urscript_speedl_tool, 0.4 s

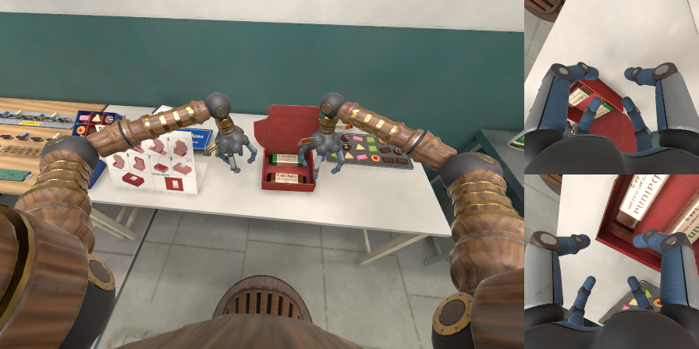R 254 704 531, 3 97 -22, 43 19 89, 107, tips 0 -64 179, 63 0 179, 0 64 179, -64 0 179. L -101 677 543, 14 99 -1, -99 14 5, 70, tips 0 45 179, 45 0 179, 0 -44 179, -44 0 179. Base. Head 5 55. Camera 1683, 0 82 57, 100 0 0

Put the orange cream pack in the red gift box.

speedl(in_tool([-0.258, 0.080, -0.007, -0.24, 0.06, -0.79]), a=5) # right
rq_move(114) # right
set_thumb([0.000, 0.000, 0.000]) # right
set_index([0.000, 0.000, 0.000]) # right
set_middle([0.000, 0.000, 0.000]) # right
set_ring([0.000, 0.000, 0.000]) # right
speedl(in_tool([0.000, 0.000, 0.000, 0.00, 0.00, 0.00]), a=5) # left
rq_move(164) # left
set_thumb([0.000, 0.000, 0.000]) # left
set_index([0.000, 0.000, 0.000]) # left
set_middle([0.000, 0.000, 0.000]) # left
set_ring([0.000, 0.000, 0.000]) # left
set_base([0.000, 0.000, 0.000])
set_head([0.00, 0.00])
